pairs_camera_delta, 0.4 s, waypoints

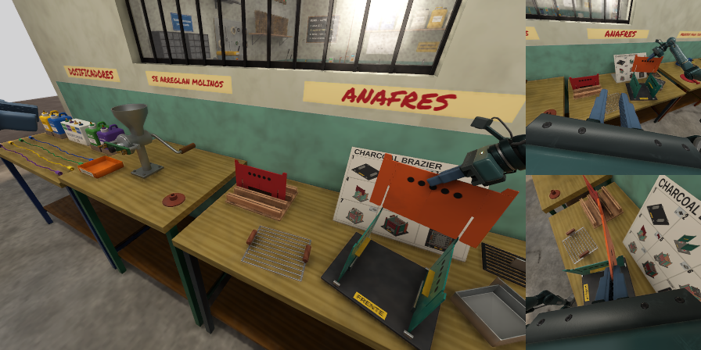R 442 13 543, -47 39 79, 71 -36 60, 3. L -302 -73 266, 73 -3 68, 59 52 -61, 22. Base. Camera 636, 0 -86 -52

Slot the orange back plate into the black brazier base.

R: position x=-9 y=+111 z=+63 rotation rx=+0.3 ry=-1.7 rz=-1.2 grip=-3 | L: position x=+0 y=+0 z=-1 rotation rx=+0.1 ry=+0.0 rz=+0.0 | base forward=+0 left=+0 turn_left=+0.0
